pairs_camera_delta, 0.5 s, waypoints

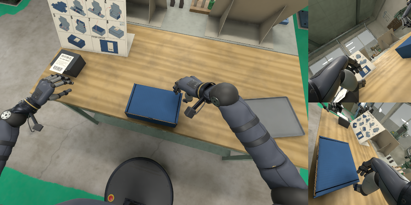R 114 -29 605, -4 32 95, -59 -77 24, 30, tips 15 23 124, 21 68 125, 4 68 125, -12 68 122, -27 62 109. L -383 -72 639, 46 -30 84, -40 77 50, 27, tips 15 -26 124, 21 -68 126, 4 -68 125, -12 -68 122, -27 -70 109. Base. Camera 1527, -1 -39 -92

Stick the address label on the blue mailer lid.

R: position x=+0 y=+0 z=+0 rotation rx=-0.1 ry=+0.0 rz=+0.0 grip=-15 thumb thumb_x=+0 thumb_y=+7 thumb_z=+0 index index_x=+0 index_y=-8 index_z=+0 middle middle_x=+0 middle_y=-10 middle_z=+0 ring ring_x=+0 ring_y=-10 ring_z=+0 little little_x=+0 little_y=-8 little_z=+0 | L: position x=-118 y=-49 z=+51 rotation rx=+6.8 ry=-1.5 rz=-16.1 grip=+1 thumb thumb_x=+0 thumb_y=+0 thumb_z=+0 index index_x=+0 index_y=+1 index_z=-1 middle middle_x=+0 middle_y=+0 middle_z=+0 ring ring_x=+0 ring_y=-1 ring_z=+0 little little_x=+0 little_y=+0 little_z=+0 | base forward=+0 left=+0 turn_left=+0.0
